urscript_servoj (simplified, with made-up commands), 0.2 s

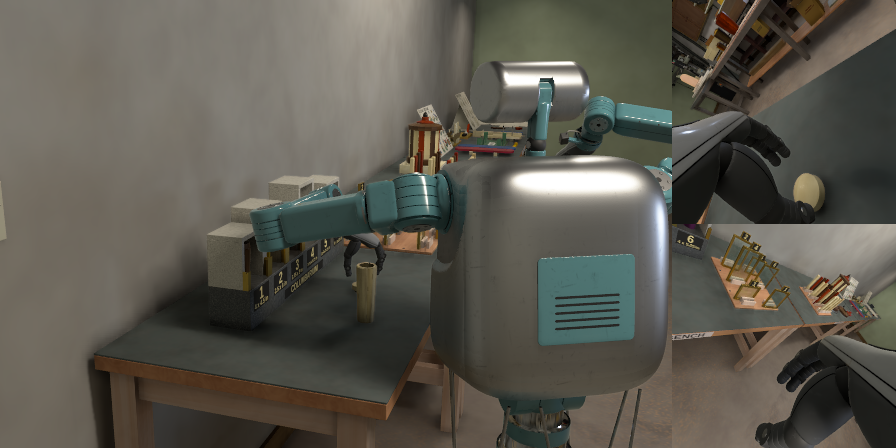R joints 140 68 -103 132 84 -82 65, 443 -259 263, -1 -1 -100, 100 -1 -1, 50, tips 15 14 124, 21 80 125, 4 80 125. L joints 71 59 -65 99 98 -59 -55, 522 236 53, 18 1 -98, -13 99 -1, 58, tips 15 -11 124, 21 -83 126, 4 -83 125. Torso joints 237. Base. Camera -1158 625 612, 95 -18 -25, -18 -98 1
right: servoj([2.4464, 1.1802, -1.7934, 2.3103, 1.4604, -1.4392, 1.1402])
right: rq_move(121)
right: set_thumb([0.015, 0.014, 0.124])
right: set_index([0.021, 0.080, 0.125])
right: set_middle([0.004, 0.080, 0.125])
left: servoj([1.2420, 1.0258, -1.1378, 1.7341, 1.7112, -1.0289, -0.9663])
left: rq_move(102)
left: set_thumb([0.015, -0.011, 0.124])
left: set_index([0.021, -0.083, 0.126])
left: set_middle([0.004, -0.083, 0.125])
set_torso([0.237])
set_base([0.000, 0.000, 0.0000])

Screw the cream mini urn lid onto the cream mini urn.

right: rq_move(120)
right: set_thumb([0.014, 0.014, 0.124])
right: set_index([0.022, 0.079, 0.125])
left: servoj([1.2166, 1.0858, -1.1315, 1.8328, 1.7005, -1.0072, -0.9233])
left: rq_move(96)
left: set_thumb([0.015, -0.009, 0.124])
left: set_index([0.021, -0.084, 0.126])
left: set_middle([0.004, -0.084, 0.125])
set_base([0.000, 0.000, -0.0001])
